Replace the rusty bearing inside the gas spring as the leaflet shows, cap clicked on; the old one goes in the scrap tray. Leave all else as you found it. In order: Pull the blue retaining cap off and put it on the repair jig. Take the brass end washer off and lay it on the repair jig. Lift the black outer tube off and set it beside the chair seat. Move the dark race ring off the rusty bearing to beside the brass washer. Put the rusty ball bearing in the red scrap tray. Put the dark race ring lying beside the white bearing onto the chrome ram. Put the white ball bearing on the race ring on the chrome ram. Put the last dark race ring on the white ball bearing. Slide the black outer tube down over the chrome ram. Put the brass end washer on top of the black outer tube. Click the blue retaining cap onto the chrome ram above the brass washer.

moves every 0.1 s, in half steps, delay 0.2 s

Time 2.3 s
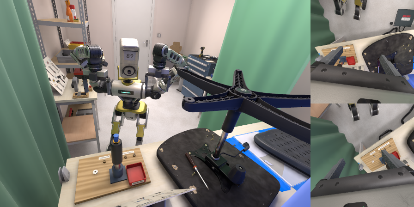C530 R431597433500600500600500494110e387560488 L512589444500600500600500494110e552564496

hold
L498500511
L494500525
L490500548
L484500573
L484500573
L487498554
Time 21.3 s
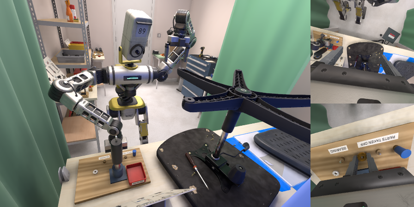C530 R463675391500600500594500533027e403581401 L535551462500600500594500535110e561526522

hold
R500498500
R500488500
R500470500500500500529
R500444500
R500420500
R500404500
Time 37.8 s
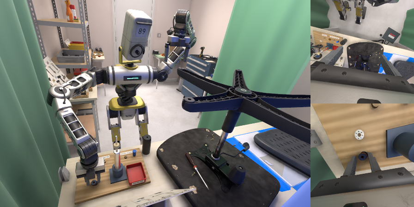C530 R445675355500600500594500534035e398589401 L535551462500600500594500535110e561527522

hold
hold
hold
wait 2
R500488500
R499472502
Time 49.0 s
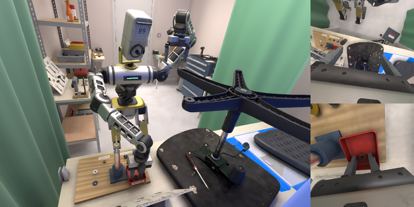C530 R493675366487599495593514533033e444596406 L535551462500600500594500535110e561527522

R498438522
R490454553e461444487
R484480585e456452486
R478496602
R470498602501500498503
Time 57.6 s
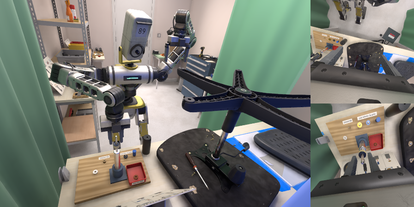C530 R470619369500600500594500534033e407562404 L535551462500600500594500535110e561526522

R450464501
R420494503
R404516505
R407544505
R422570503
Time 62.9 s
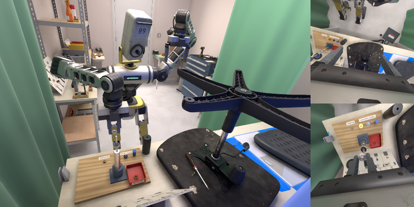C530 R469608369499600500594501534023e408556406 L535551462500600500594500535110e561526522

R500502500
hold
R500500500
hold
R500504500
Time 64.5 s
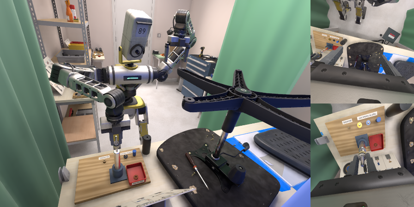C530 R470623369500600500594500534023e407563404 L535551462500600500594500535110e561526522

R500500500500500500510
hold
hold
hold
R500492500
R500478500
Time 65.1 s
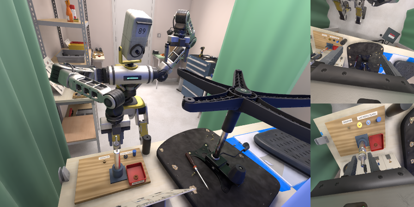C530 R470624369500600500594500534033e407563404 L535551462500600500594500535110e561526522

R502454501
R502432501
R503432514500500500497e503466514
R507454538e495468516
R511482564
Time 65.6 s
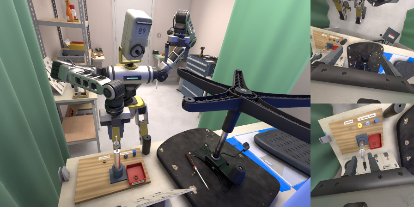C530 R470612369500600500594500534033e408559405 L535551462500600500594500535110e561526522

R516508586
R518536590
R516562579
R511586557e501518491
R507600533e507528485
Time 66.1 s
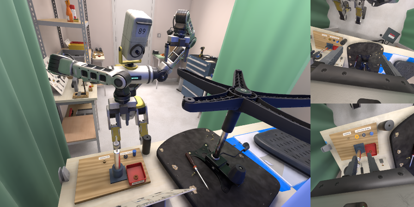C530 R474613389500600499594500534030e405554408 L535551463500600500594500535110e561527522

R504606517e509538482
R501608506e512544481
R500610500e516548482
R500610500e518550483
R500606500
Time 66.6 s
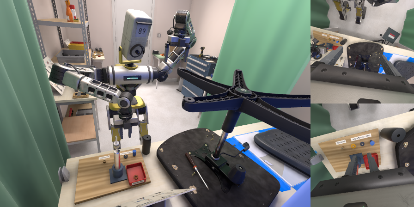C530 R475641395500600500594500534030e407563404 L535551462500600500594500535110e561526522

R500600500
R500584500
R498558499
R501530498
R500512500
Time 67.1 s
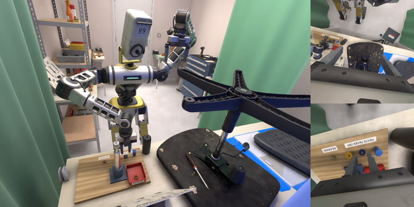C530 R475668395500600500594500534030e412577400 L535551462500600500594500535110e561526522

hold
hold
hold
R500508500
R500518500
R500520500
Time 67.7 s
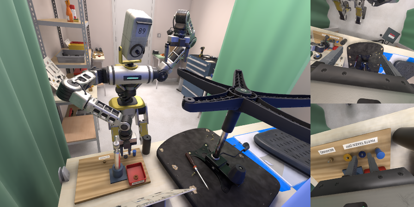C530 R475670395500600500594500534030e413579400 L535551462500600500594500535110e561526522

R500518500
hold
hold
R500500500
R500500500500500500470
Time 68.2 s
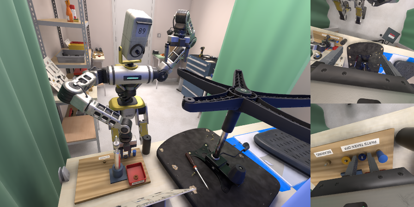C530 R475674395500600500594500534030e414582400 L535551462500600500594500535110e561526522

hold
hold
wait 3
R500484500
R500466500
R500436500e490458505
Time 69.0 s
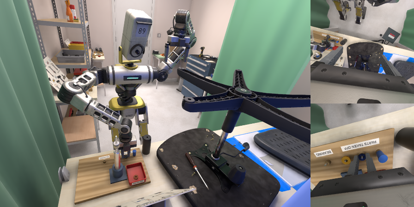C530 R475674395500600500594500534021e414582400 L535551462500600500594500535110e561526522

R500412500
R500396500
R499392502
R499390502
R500390500e484448518
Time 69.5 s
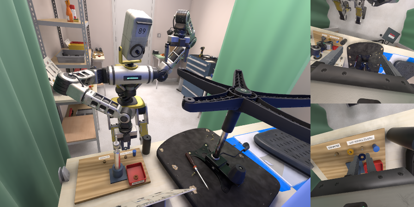C530 R475656395500600500594500534021e409571401 L535551462500600500594500535110e561526522

R499392497e487448520
R500392493e490454520
R497396479e492464516
R491404459e496472514
R486424432e503486507
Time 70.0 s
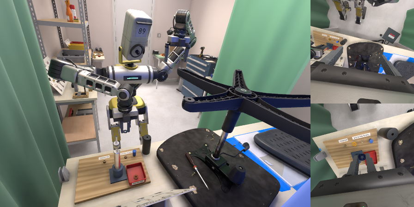C530 R475625395500600500594500534021e405557406 L535551462500600500594500535110e561526522

R484446414e512498500
R483474408e518508495
R484496417e520514491
R489514446
R496524473
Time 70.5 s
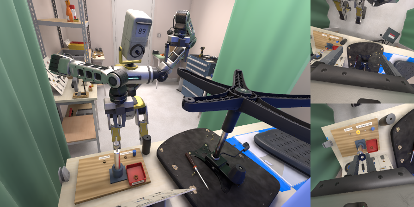C530 R471607376500600501594500534021e406555408 L535551462500600500594500535110e561527522

R499518490
hold
hold
hold
R499508502
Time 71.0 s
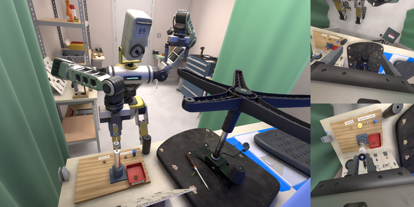C530 R470610369500600500594500534021e408557406 L535551462500600500594500535110e561527522

R499514502
R500520500
R500522500
R500530500
R500538500
R500536500
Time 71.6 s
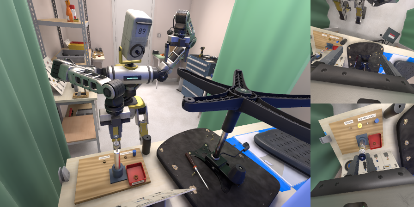C530 R470614369500600500594500534021e408559405 L535551462500600500594500535110e561527522

R500526500
R500514500
hold
hold
R500500500500500500512
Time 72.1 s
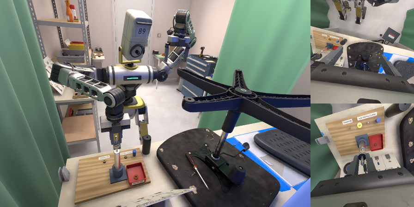C530 R470622369500600500594500534021e407562404 L535551462500600500594500535110e561527522

hold
hold
hold
R500498500
R500486500
R500470500
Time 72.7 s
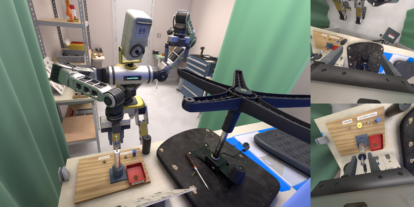C530 R470622369500600500594500534033e407562404 L535551462500600500594500535110e561527522

R500450500
R502436504500500500533e507470512
R514446519e511468512
R530466535
R546486558
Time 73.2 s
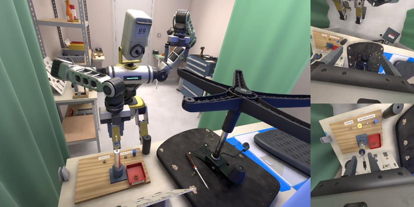C530 R470610370500600500594500534048e408558406 L535551462500600500594500535110e561527522

R558496573
R563500580
R563500580
R563504580e543482511
R563508580e549484512
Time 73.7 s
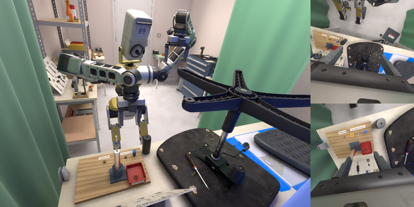C530 R484608387500600500594500534066e414553408 L535551462500600500594500535110e561526522

R560522576e551494509
R555542570e549504505
R543566556e543516499
R530584538e538528493
R518594521e528536489
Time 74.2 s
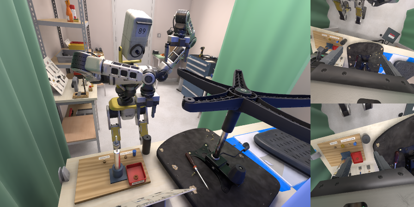C530 R500614408500600500594500534066e428551410 L535551462500600500594500535110e561526522

R508600510
R502596504
R499586502
R500564500
R500540500
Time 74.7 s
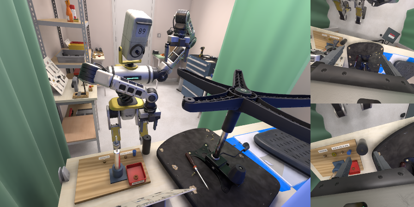C530 R504640412500600500594500534066e435561408 L535551462500600500594500535110e561527522

R500518500
hold
hold
hold
R501514498
R501530498
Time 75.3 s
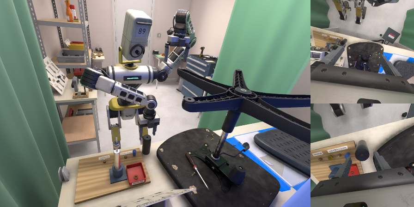C530 R504648412500600500594500534066e437566406 L535551462500600500594500535110e561527522

R500548500
R499554502e513522499
R499544502
R500528500
R500514500
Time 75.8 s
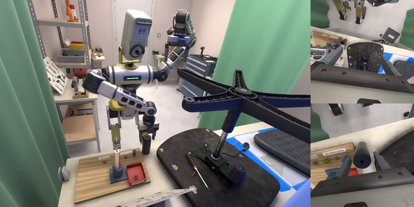C530 R504658412500600500594500534066e439570406 L535551462500600500594500535110e561527522

hold
hold
R500500500500500500460
R500500500500500500460
R500500500500500500460
R500500500500500500490
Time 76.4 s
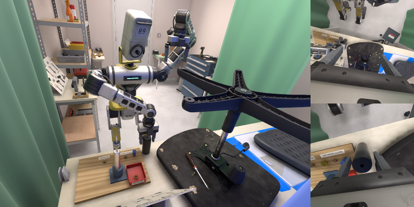C530 R504661412500600500594500534065e440572406 L535551462500600500594500535110e561527522

R500500500500500500490
R500500500500500500490
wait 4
R500484500
R500466500
R501436498
R500410500
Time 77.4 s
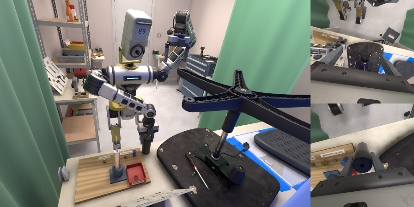C530 R503660412500600500594500534048e440572406 L535551462500600500594500535110e561527522

R500394500
R500390500e481444514
R500390500e484444518
R502390501
R500390500
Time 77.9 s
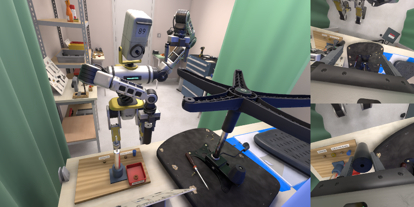C530 R503636412500600500594500534048e435560408 L535551462500600500594500535110e561527522

R499390497
R496392495
R492394490e490460522
R479402473e484466518
R465414454e475478510
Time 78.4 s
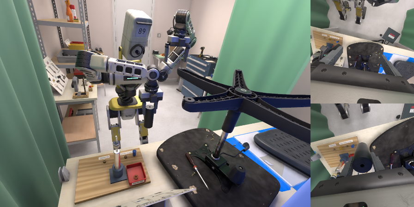C530 R503604411500600500594500534048e430546414 L535551462500600500594500535110e561526522

R449438434e465492499
R441462422e458502492
R435482416e458510488
R433494415e459514486
R433500415e465516487
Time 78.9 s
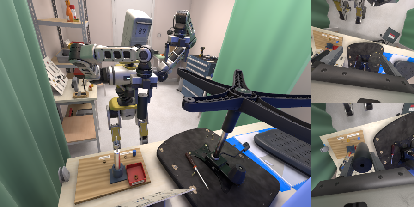C530 R493587398500600500594500534048e423544414 L535551462500600500594500535110e561526522

R433500415
R438500422
R448502433
R466510457
R484516480
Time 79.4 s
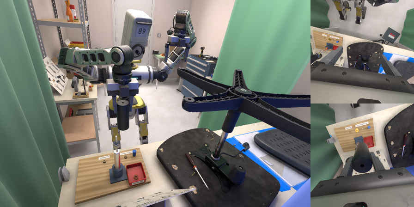C530 R475586375500600500594500534048e414548410 L535551462500600500594500535110e561527522

R497512493
hold
R502498501
hold
hold
